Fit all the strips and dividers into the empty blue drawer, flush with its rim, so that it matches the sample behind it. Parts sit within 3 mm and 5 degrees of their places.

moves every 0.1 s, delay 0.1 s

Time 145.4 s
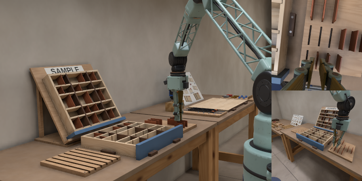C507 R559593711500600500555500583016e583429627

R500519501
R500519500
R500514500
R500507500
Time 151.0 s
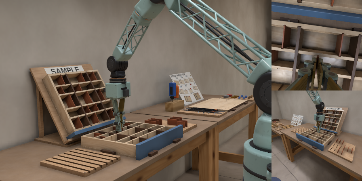C507 R475598668501600500556500583003e532432603

R500509500
R500505500
hold
hold
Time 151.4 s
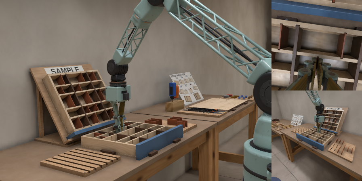C507 R475601668500600500556500583003e531435604

R500503500500500500510
hold
hold
hold
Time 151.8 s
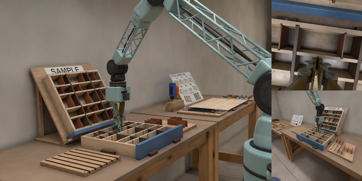C507 R475601668501600500556500583009e531435604

hold
hold
R500497500
R500493500
